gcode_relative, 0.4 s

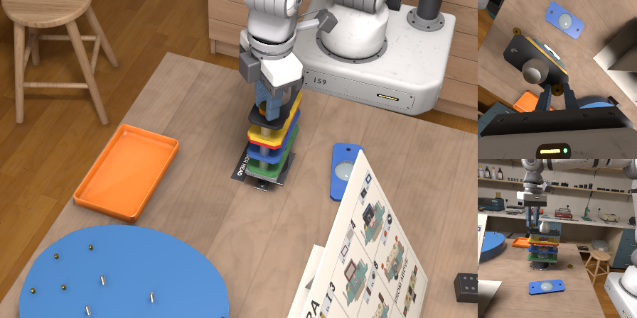R 561 -54 208, 1 1 -100, 70 71 1, 23. Camera 1325 142 1011, -61 -19 -76, -32 95 2

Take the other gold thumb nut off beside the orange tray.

G91 G1 X1.2 Y-14.0 Z27.1 A-0.2 B0.3 C-40.2 S0.1
